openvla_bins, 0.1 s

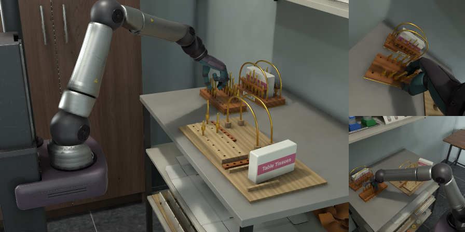R 152 -113 1716, 3 92 40, 99 -9 13, 20, tips 15 29 124, 23 65 125, 6 65 126, -10 41 66, -21 39 60. Base. Camera 668, 0 -91 -41

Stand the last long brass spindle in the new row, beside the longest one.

127 117 118 129 126 128 56 128 128 128 128 128 128 128 128 128 128 128 128 128 128 128 128 128 128
